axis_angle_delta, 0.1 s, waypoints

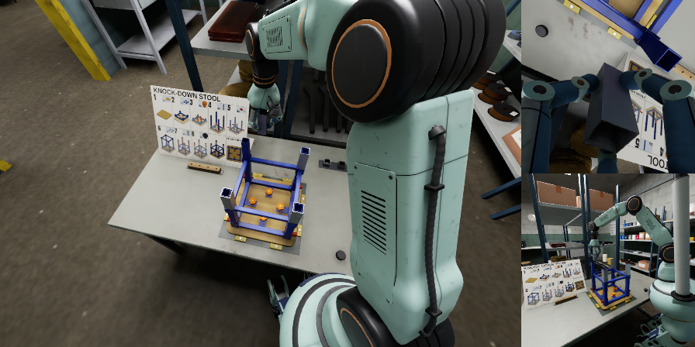R 526 82 328, 0 0 -100, 41 91 0, 26, tips 0 -19 145, 20 10 145, -20 10 145. Base. Camera 42 195 783, 54 -12 -84, -21 -98 0

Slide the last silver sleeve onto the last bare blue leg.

position: -1.2 2.2 1.2; rotation: -0.02 0.18 0.98 2.2; gripper: 1.2; thumb: 0.0 0.7 -0.3; index: -1.4 -0.4 -0.6; middle: 1.4 -0.4 -0.6
base: 0.0 0.0 0.0
